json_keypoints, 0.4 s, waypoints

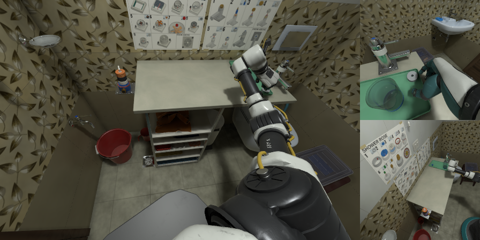R 351 -785 68, 21 -50 -84, -92 -40 0, 31, tips 15 15 125, 15 78 125, 6 44 75, -10 40 66, -21 39 60. Base. Head -34 45. Camera 123 -52 474, 48 -39 -78, -55 -83 7
{"arm": {"points": [325.3, -725.1, 169.0, 374.3, -774.7, 68.2, 327.7, -794.8, 68.2], "thumb": [15.1, 15.2, 124.5], "index": [15.4, 78.3, 125.3], "middle": [6.2, 43.6, 74.8], "ring": [-9.8, 40.0, 66.4], "little": [-21.4, 38.9, 60.1]}, "base": [0.0, 0.0, 0.000], "head": [-0.594, 0.787]}

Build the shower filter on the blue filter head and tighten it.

{"arm": {"points": [308.8, -747.8, 167.0, 354.1, -800.6, 66.0, 306.2, -817.4, 66.0], "thumb": [15.3, 15.1, 124.5], "index": [15.6, 78.5, 125.3], "middle": [6.2, 43.6, 74.9], "ring": [-9.8, 40.0, 66.5], "little": [-21.2, 38.9, 60.2]}, "base": [0.0, 0.1, 0.000]}
